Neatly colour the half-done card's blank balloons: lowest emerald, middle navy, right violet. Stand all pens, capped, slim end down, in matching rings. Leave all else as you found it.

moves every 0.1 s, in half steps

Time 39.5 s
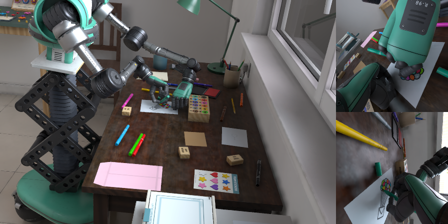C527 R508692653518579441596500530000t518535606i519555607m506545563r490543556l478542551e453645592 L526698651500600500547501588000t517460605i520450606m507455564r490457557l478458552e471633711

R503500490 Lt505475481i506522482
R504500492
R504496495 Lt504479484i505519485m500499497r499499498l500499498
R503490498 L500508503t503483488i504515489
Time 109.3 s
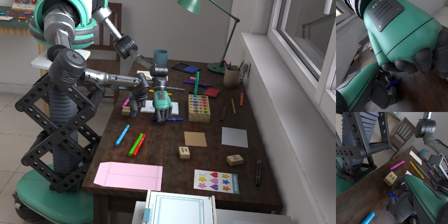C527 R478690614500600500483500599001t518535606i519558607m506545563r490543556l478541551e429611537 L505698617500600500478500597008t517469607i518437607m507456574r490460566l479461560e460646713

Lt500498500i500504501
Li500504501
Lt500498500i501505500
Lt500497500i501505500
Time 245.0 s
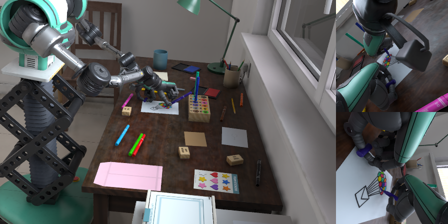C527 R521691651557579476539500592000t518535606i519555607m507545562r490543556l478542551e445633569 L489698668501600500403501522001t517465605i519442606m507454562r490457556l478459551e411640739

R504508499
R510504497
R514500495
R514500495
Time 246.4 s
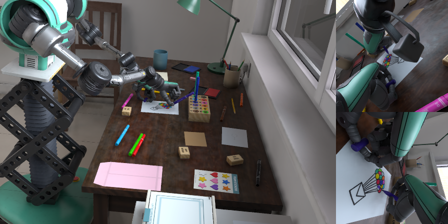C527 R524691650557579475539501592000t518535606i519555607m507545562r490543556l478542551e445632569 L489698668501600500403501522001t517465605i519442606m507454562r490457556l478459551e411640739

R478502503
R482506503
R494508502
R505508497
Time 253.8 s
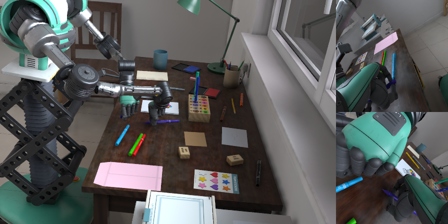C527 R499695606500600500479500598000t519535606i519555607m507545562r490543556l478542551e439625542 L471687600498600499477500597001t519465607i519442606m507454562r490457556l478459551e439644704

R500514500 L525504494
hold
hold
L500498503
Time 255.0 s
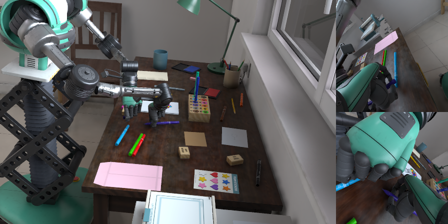C527 R500696606500600499479501598000t519535606i519555607m507545562r490543556l478542551e439625543 L473688600500600500479500598001t519465607i519442606m507454562r490457556l478459551e441643702

R498508501
R497506500
hold
R500502500
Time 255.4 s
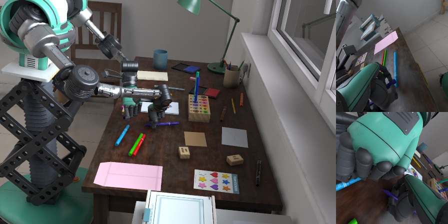C527 R499697606500600499479501598000t518535606i519555607m507545562r490543556l478542551e439626543 L473688600500600500479500598001t519465607i519442606m507454562r490457556l478459551e441643702

R500502500
Lt500491495i501507497
hold
hold
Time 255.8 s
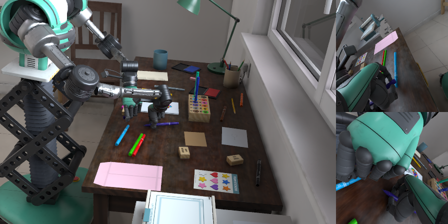C527 R499697606500600499479501598000t518535606i519555607m507545562r490543556l478542551e439626543 L473688600500600500479500598001t518464607i519442607m507454562r490457556l478459551e441643702

Rt501510495i503489493
Rt501500500i500499500
Rt500499500i500501500
Rt500499500i500502500
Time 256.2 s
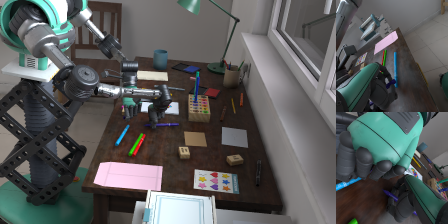C527 R499697606500600499479501598002t519534607i519556608m507545562r490543556l478542551e439626543 L473688600500600500479500598001t518464606i518442607m507454562r490457556l478459551e441643702

Rt500498500i500502499
Rt500497501i500502500
Rt499491501i498511500m500499504r500499504l501498502
Rt498489501i498512500m500498507l500499502
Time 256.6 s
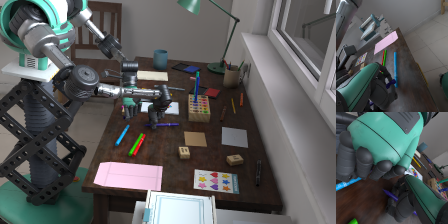C527 R499697606500600499479501598007t518531607i518560607m507545563r490543556l478542551e439626543 L473688600500600500479500598001t518464606i518442607m507454562r490457556l478459551e441643702

Rt498489501i498512500m500499508r500498507l500499504
Rt498493499i499503500m500499507l500499503
R501498502t500499500i500499501m499500506r500499506l501498506
R504496502t501508498i501493498m499500502r500500503
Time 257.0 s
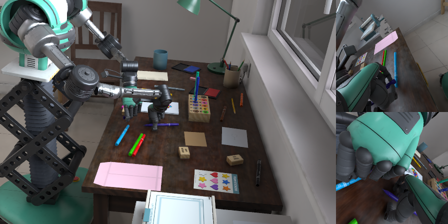C527 R499697606500600499479501598021t516520606i517569607m507543572r490541564l478540556e439626543 L473688600500600500479500598001t518464606i518442607m507454562r490457556l478459551e441643702

R512490503t502518495i503487495m500500498r500500499l501500501 L507500503
R526488506t503524491i504481490r500500497l501500497 L518498504
R540488508t502518493i503486493m500500497l501500497 L536498509
R551492513t499490504i497510505m500500503r500500502l500500502 L551498510500498500500
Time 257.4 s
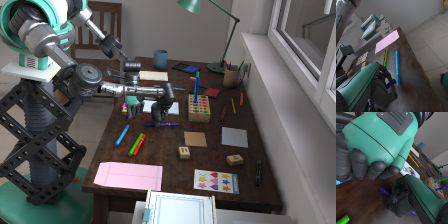C527 R503696607500600499479501598000t519540601i521554601m506543571r490541563l479539556e442625547 L476687601500600500479500598001t518464606i518442607m507454562r490457556l478459551e442642702

R556496514i498514507r500500502 L564498511
R558496515i497513506 L570496512500498500500
R548498512i498505502r500500502 L563496512500498500500
R533498508l500500501 L551496510
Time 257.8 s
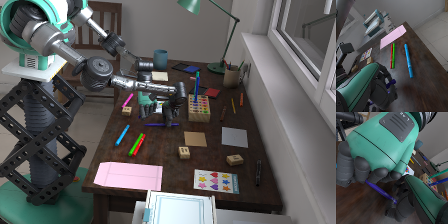C527 R515695610500600500479500598013t517527606i518567607m506543574r490540565l479539559e449623561 L490687604499600500478500597001t518464606i518442607m507454562r490457556l478459551e446639700

R517500503 L533496506
L520498503
L508498501
hold
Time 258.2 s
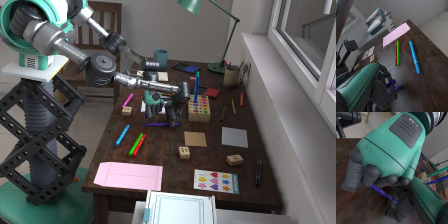C527 R517695611500600499479501598014t517526606i517568608m506543574r490540566l479539560e451622564 L495687604499600500478500597001t518464606i518442607m507454562r490457556l478459551e447638698

hold
hold
R500504497500504500500
R500508493503506500500
R500510493503506500500 L500500500
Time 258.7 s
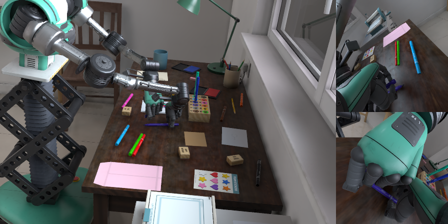C527 R517696610500600500481500598014t517526606i517568608m506543574r490540566l479539560e450622564 L495687604500600500477500597001t518464606i518442607m507454562r490457556l478459551e447638699

R500508497
hold
hold
hold
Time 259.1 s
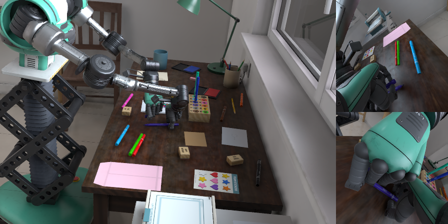C527 R517697610500600500483500598014t517526606i517568608m506543574r490540566l479539560e450623564 L495687604499600500477500597001t518464606i518442607m507454562r490457556l478459551e447638698

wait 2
R500500500
R500502500
R500502500
R500502500t500503500i500497500
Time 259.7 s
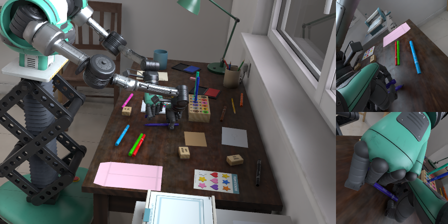C527 R518697610500600500483500598014t517526606i517567608m506543574r490540566l479539560e450623564 L495687604500600500477500597001t518464606i518442607m507454562r490457556l478459551e447638698

Rt500503499i500497499r500500499
Rt501512496i502489495m500500498r500500498l500500498
Rt502520491i504481490m500500497r500500497
Rt503522489i504480488m500500497r500500497l501500497
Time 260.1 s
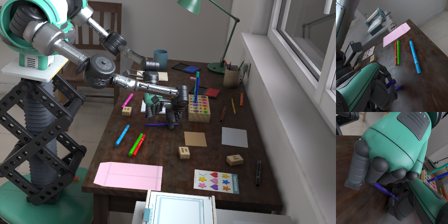C527 R518698610500600500483500598004t518533604i518561605m506543573r490540565l479539559e450623565 L495687604500600500477500597001t518464606i518442607m507454562r490457556l478459551e447638698

R500500500t502515493i503487494m500500497r500500497
R500502500t501512494i502490496m500500497r500500497l501501497
Rt500507496i501494498m500500497r500500497
Rt499502498i500498500m500500497r500500497l500500498
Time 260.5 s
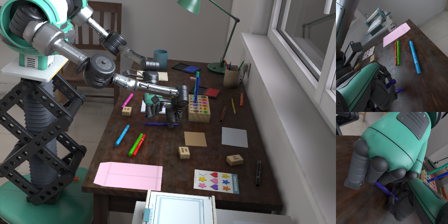C527 R518697610500600500483500598000t519536605i519559605m506543569r490540561l479540556e450623565 L495687604500600500477500597001t518464606i518442607m507454562r490457556l478459551e447638698

Rt499497500i500501501m500500497r500500497l500500498
Rt499496501i500502502m500500497l500500498
Rm500501498r499501498
Rt500500501i500500501m500501500r499502500l500501500
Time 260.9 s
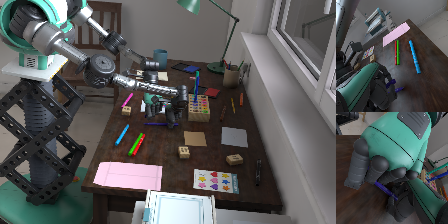C527 R518698610500600500483500598004t518533605i519560606m506543565r490540558l479540553e450623565 L495687604500600500477500597001t518464606i518442607m507454562r490457556l478459551e447638698

Rt500499501i499502501m500500503r499501502l500500502
Rt500498501i499503501m500500505r500500504l500499503
Rm500500505r500499504l500499504
Rm500500504r500499504
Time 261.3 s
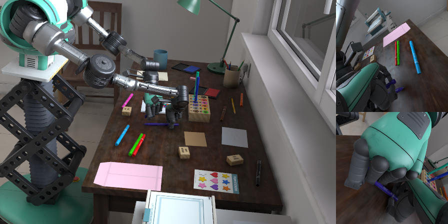C527 R518698610500600500483500598006t518532606i518562607m506544569r490541561l478540556e450623565 L495687604500600500477500597001t518464606i518442607m507454562r490457556l478459551e447638698

R498498501t500503500i500497500
Rt501512496i502489496m500500501r500500501l501500500
Rt502522489i504480489m500500498r500501498l501500498
Rt503525483i505478484m500500497r500500497
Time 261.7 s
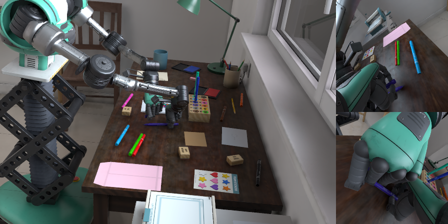C527 R517698610500600500483500598000t518537605i519558606m507544571r490541563l479540557e450623565 L495687604499600500477500597001t518464606i518442607m507454562r490457556l478459551e447638698

Rm500500497r500500497l501500498
Rt504522485i505478484m500500497r500500497l500501498
Rt504521486m500500497l500501498
Rm500500497r500501497l500500498
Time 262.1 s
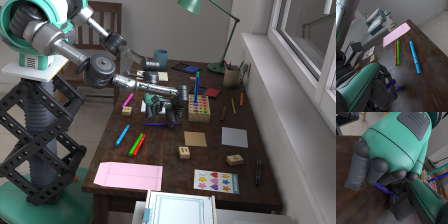C527 R517697610500600500483500598000t518539604i519558606m507544567r490541560l479541554e450623565 L495687604500600500477500597001t518464606i518442607m507454562r490457556l478459551e447638698

Rm500500497l500501498
L497500500t500492496
Rm500501498r500501498l500501498 L487502499500504500500t500493497i501506497
L476504500500510500500t500494497
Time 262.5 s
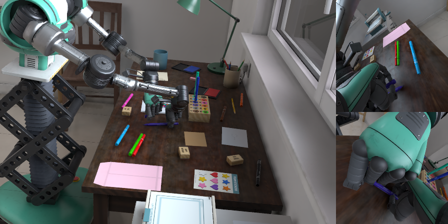C527 R517697610500600500483500598000t518539604i519558606m507544564r490541558l478541552e450623565 L495687604500600500478500597001t517464606i518442607m507454562r490457556l478459551e447638699

L464508498501514502500t501495497i501505497
L456510497501516502500i501505498
L454516494500510500500
L459522495t501495498i501504498
